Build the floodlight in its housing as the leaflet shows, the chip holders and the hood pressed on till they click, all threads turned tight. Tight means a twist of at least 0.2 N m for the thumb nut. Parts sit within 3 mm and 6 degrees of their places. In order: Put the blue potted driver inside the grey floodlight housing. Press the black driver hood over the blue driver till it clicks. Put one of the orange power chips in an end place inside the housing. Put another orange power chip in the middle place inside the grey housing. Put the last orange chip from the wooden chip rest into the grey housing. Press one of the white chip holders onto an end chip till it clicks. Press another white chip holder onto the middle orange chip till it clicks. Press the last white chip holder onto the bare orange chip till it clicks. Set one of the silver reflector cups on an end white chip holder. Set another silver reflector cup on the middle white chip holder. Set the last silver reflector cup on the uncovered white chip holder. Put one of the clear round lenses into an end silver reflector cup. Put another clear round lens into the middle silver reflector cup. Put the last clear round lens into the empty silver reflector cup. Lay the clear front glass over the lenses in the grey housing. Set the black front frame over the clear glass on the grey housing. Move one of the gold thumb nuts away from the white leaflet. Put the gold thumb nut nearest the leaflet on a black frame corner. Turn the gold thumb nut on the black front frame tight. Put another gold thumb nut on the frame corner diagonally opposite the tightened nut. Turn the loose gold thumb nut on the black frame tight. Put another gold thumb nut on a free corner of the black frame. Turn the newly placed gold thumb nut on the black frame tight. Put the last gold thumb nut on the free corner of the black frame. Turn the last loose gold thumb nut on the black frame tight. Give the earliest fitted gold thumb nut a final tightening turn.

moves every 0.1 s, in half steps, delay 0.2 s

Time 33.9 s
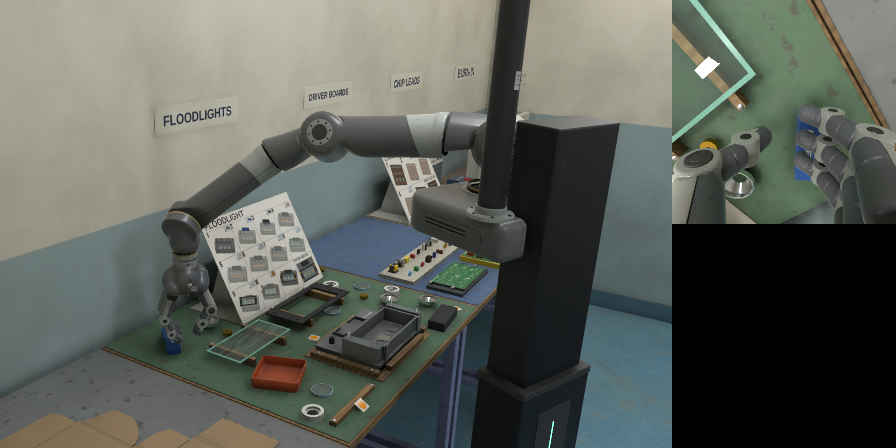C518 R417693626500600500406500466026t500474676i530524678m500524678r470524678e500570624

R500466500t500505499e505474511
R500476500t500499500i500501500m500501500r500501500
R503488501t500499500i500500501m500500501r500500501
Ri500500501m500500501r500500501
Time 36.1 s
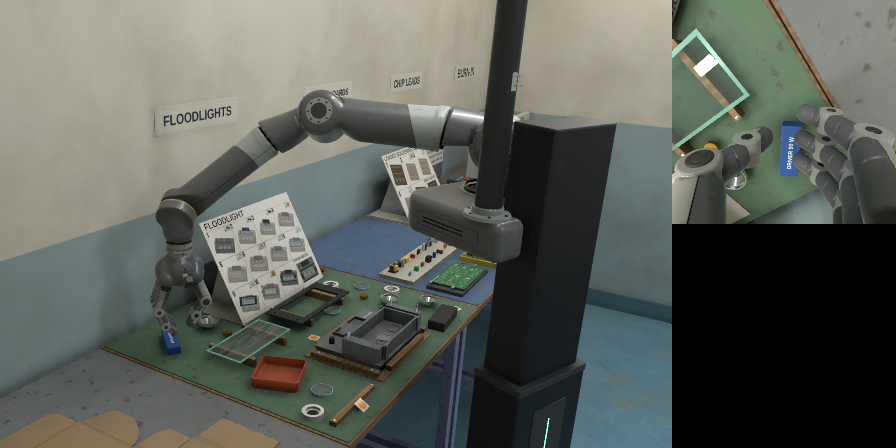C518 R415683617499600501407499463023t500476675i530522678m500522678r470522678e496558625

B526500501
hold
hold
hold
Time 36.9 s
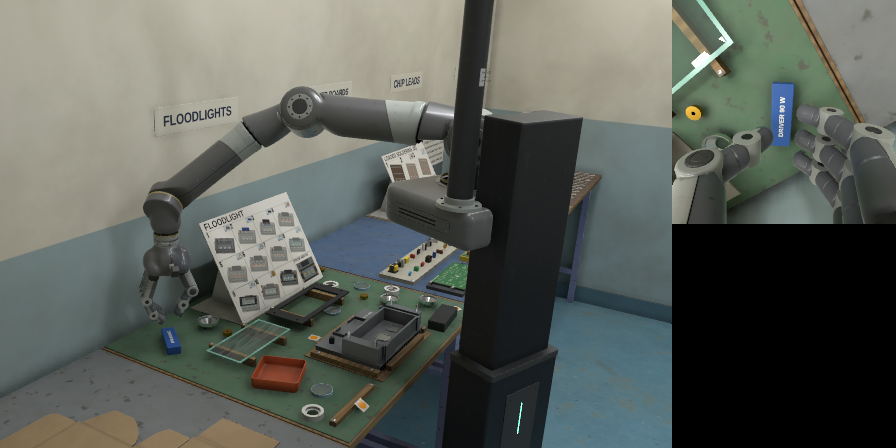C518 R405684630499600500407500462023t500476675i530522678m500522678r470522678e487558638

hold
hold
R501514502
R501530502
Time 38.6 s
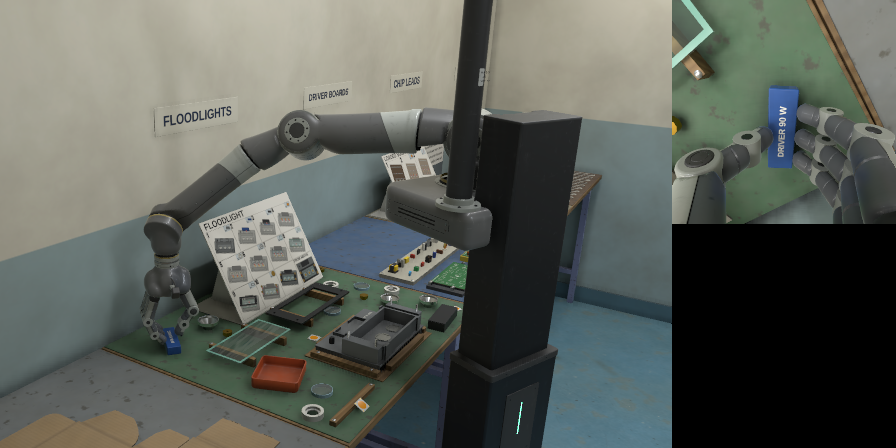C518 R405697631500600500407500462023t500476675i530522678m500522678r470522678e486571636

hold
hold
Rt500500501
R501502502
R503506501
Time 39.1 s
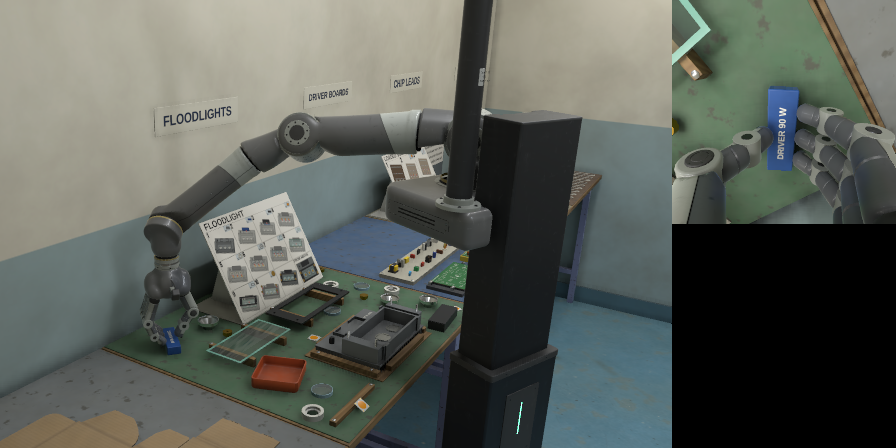C518 R405699631500600500407500462023t500476675i530522678m500522678r470522678e486573635

R502510499
R500510500
hold
Rt500498501
hold
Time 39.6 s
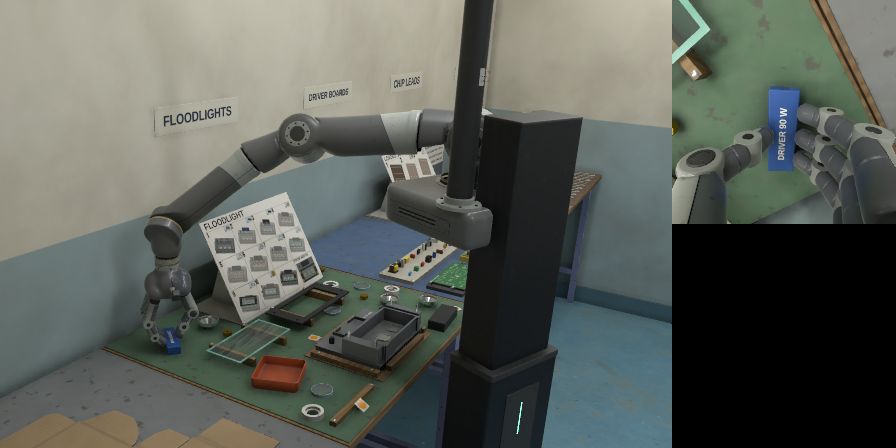C518 R405699631500600500407500462022t500477676i530522678m500522678r470522678e486574635

hold
R500504500
R500498500t500503500i500496500m500496500r500496500
R500498500t500505500i500495500m500495500r500495500
Ri500495500m500495500r500495500
Rt500506500i500500499m500499500r500499500
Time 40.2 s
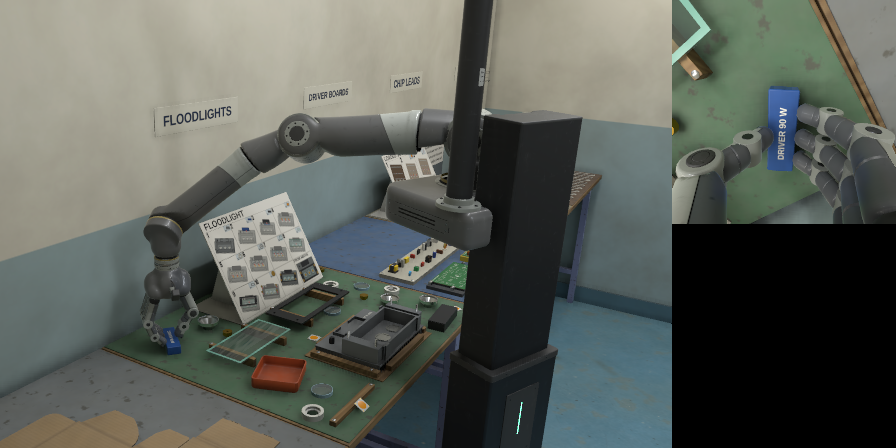C518 R405699631500600500407500462022t500476676i530522678m500522678r470522678e486573635

Rt500506500i500501500m500501500r500501500
Rt500506500
Rt500506500
Rt500506500
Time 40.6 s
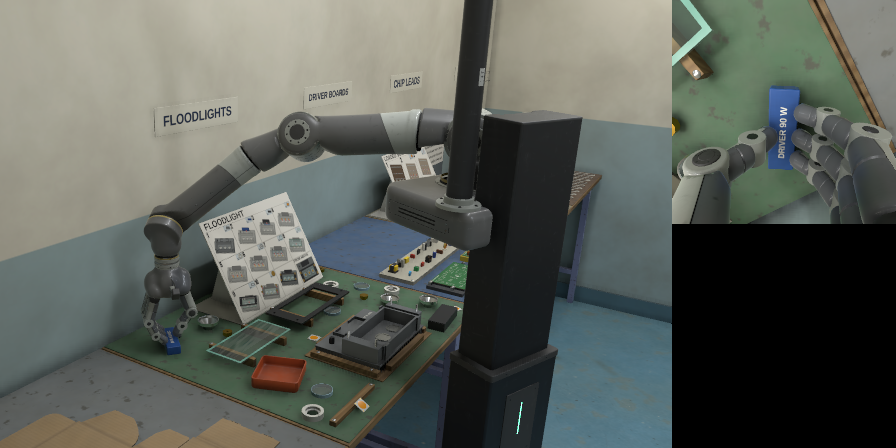C518 R405698631500600500407500462014t500482676i530519678m500519678r470519678e486572635

Rt500501500i500499500m500499500r500499500
Rt500506497i500497499m500496499r500496499
Rt500510495i500494498m500494498r500494498
Rt500513494i500493498m500493498r500493498
Ri500494498
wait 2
R499490498
R502478499500502500500
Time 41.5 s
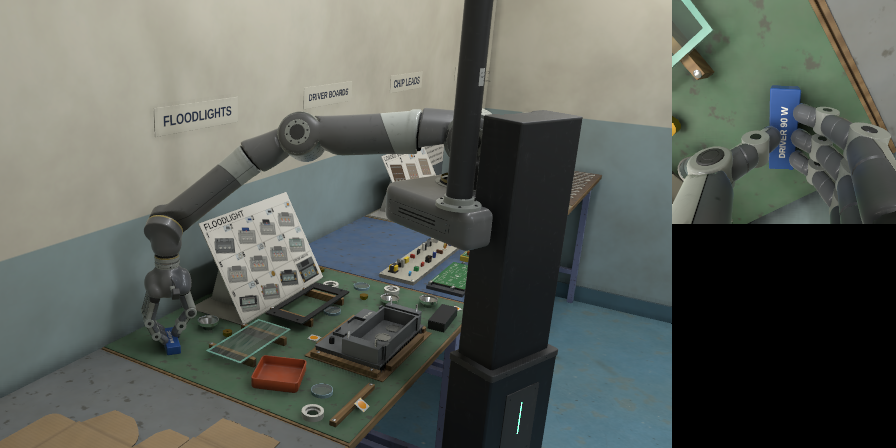C518 R405698631500600500407500462011t500484676i530518678m500518678r470518678e486572635

R513470501500512500500
R529472500500526500500
R547474503500542500500
R562476505499556498500
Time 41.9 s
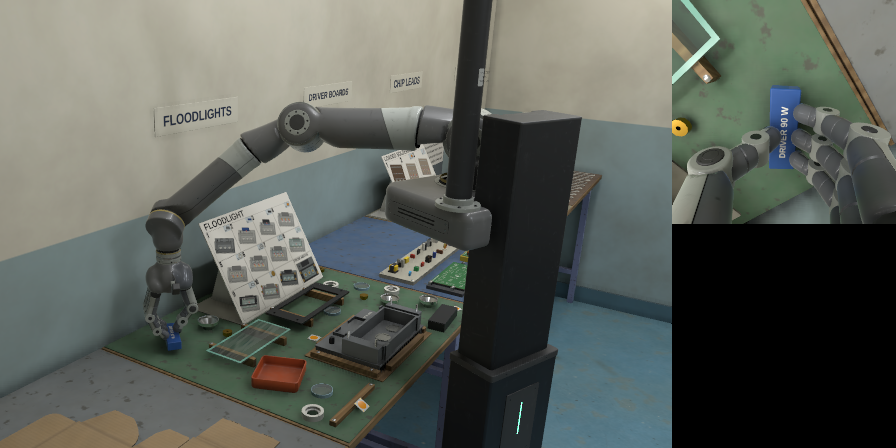C518 R407694631500600500405500469011t500485676i530519678m500518678r470518678e486567637

R571478508499568498500
R579480506500576500500
R581482505500580500500
R582482507499582498500
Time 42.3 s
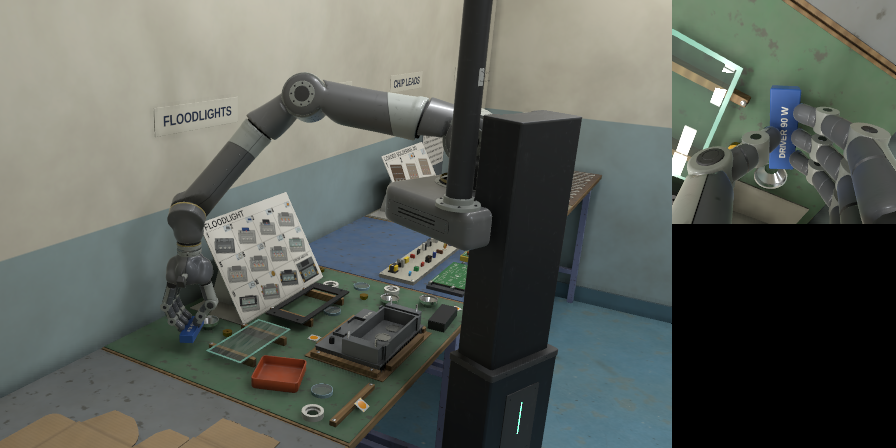C518 R421689632500600500401500513011t500485676i530519678m500518678r470518678e488550640

R580484508499582498500
R581486510499580498500
R583488509499580498500
R580488508500580500500
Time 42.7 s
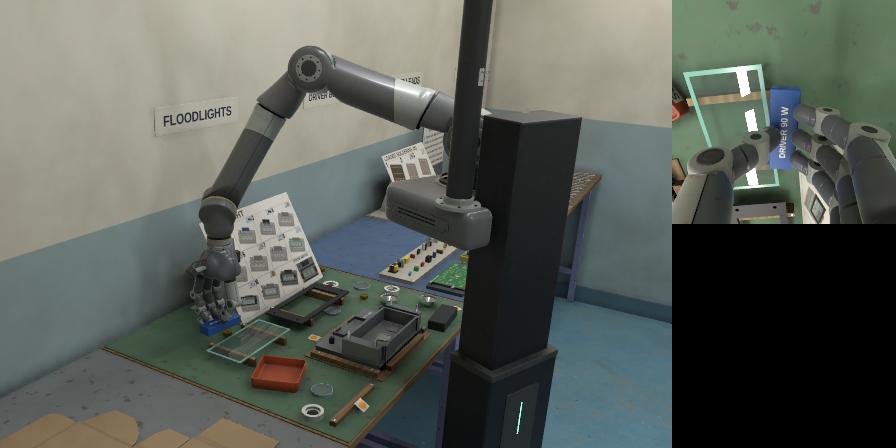C518 R439686634500600500427500569011t500485676i530519678m500518678r470518678e491534637

R581488510502580499500
R581490510499580498500
R581490510499580498500
R582490512499580498500
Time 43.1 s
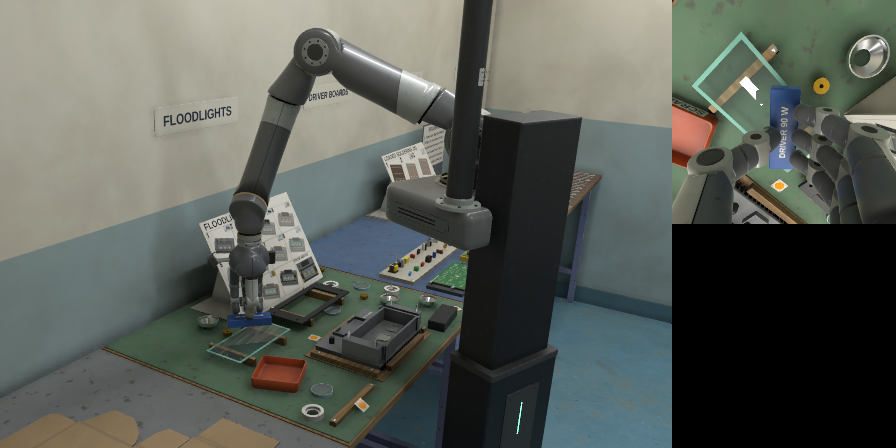C518 R457683636499600500481500598011t500485676i530519678m500518678r470518678e495524632

R581490510499580498500
R582492512501580497500
R580492512502578499500
R580492512500578500500
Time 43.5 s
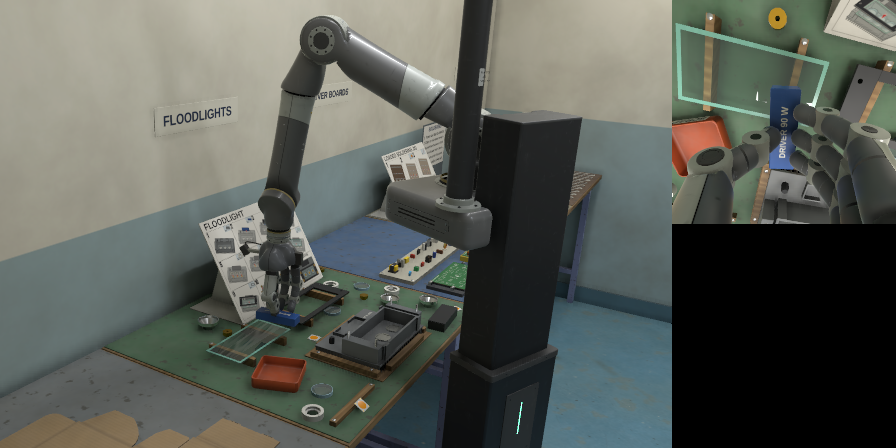C518 R475681638500600500542500591011t500485676i530519678m500518678r470518678e498517632

R583494513499580498500
R581494514499580498500
R581494514500578500500
R581494514500578500500e532494571
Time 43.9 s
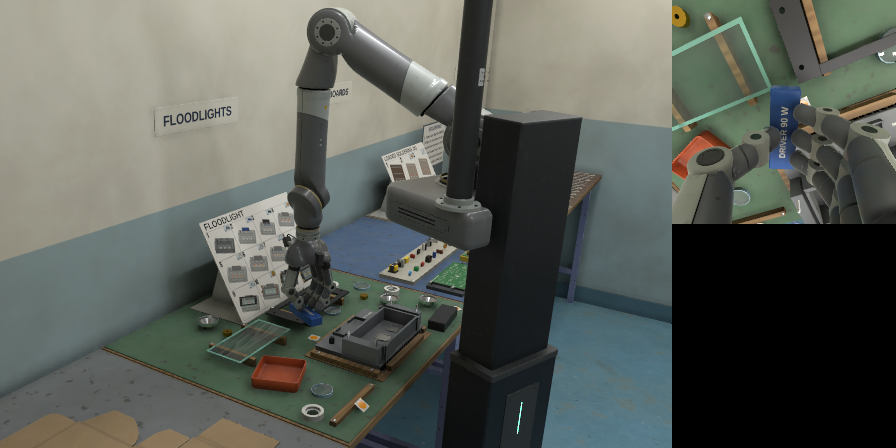C518 R493680641500600500587500550011t500485676i530519678m500518678r470518678e502513637

R582496516499580498500e538498580
R578496518499578498500e546504589
R569498517500568500500e549508585
R555500515500556500500e545510572
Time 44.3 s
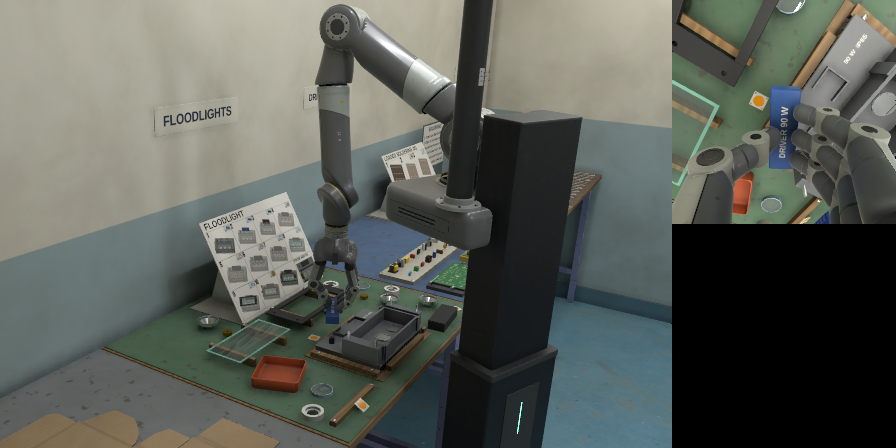C518 R510679645500600500600500491011t500485676i530519678m500518678r470518678e509511653

R537500510500542500500e534510551
R523500507500528500500e524506533
R511500504499514498500e511504515
Re503502503
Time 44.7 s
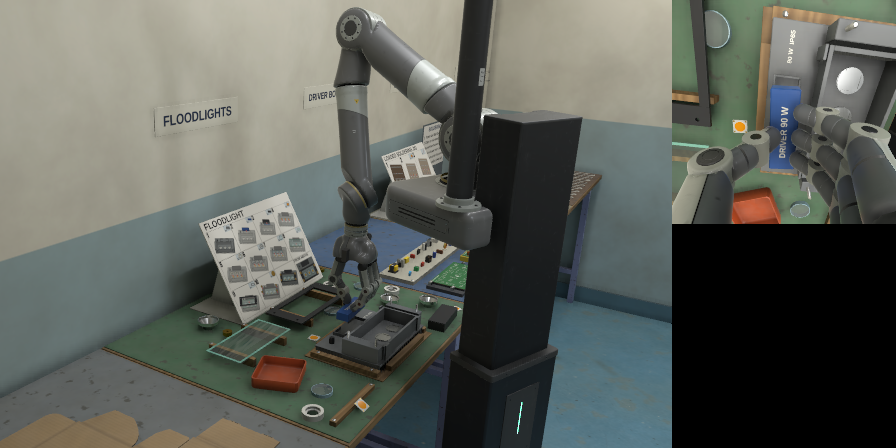C518 R521679648500600500589500454011t500485676i530519678m500518678r470518678e519513669

R500500500500500500500e499500498
Re499500498
hold
R500500500
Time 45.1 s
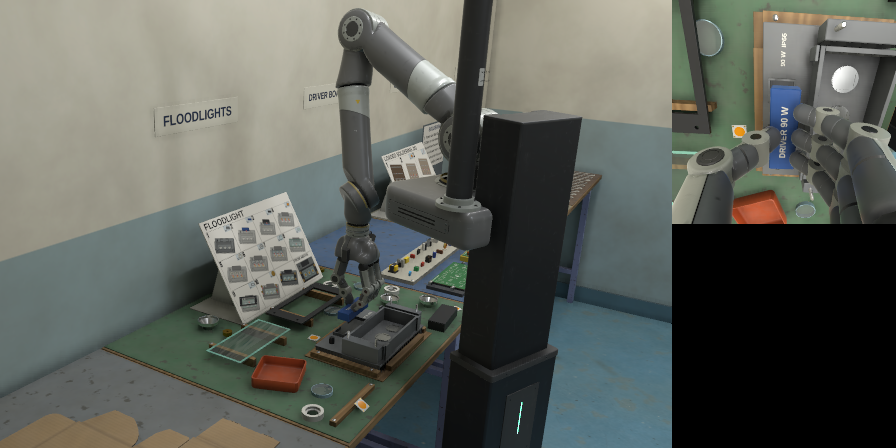C518 R522679648501600500587500450011t500485676i530519678m500518678r470518678e520514671

R495512504498502495500
R491526509497502488500
R488532508496500486500
R493530503495500489500
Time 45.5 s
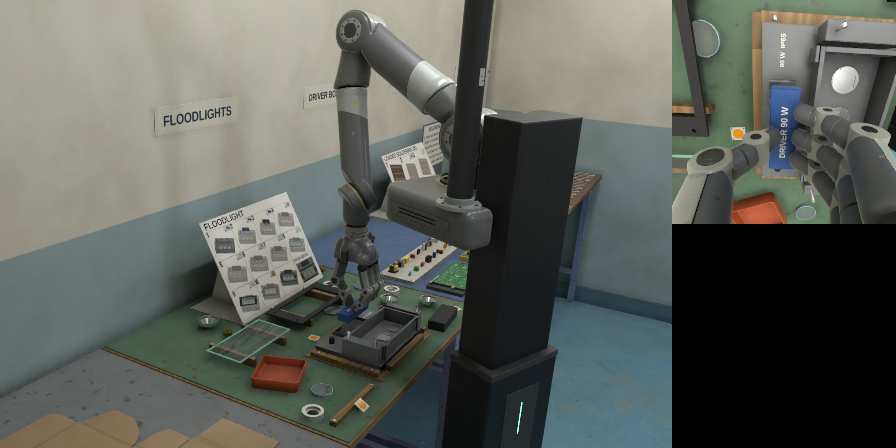C518 R522681649503600499586497449011t500485676i530519678m500518678r470518678e519514670

R498524501
R500516500499500498500
R499506498
R498502496
